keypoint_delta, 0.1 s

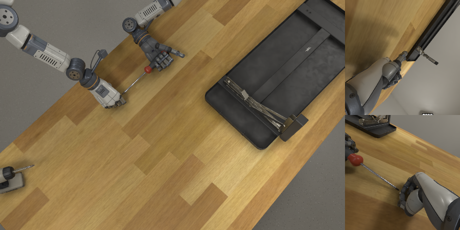R -242 1210 496, 19 96 18, 68 0 -73, 0, tips 18 37 105, 19 52 107, 7 44 69, -10 40 61, -21 40 56. L -41 1113 592, 47 -44 -77, -49 -85 19, 0, tips 66 -95 80, 22 -36 65, 5 -33 66, -12 -32 66, -28 -38 70. Camera 1205, -3 94 33, 100 3 0

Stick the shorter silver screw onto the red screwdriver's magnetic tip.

R500501500499501500499501500t500503499i500497499m500500498r500500498l501500499 L500500501500500500500500500t498499500i500497494m500496493r501499496l500499499
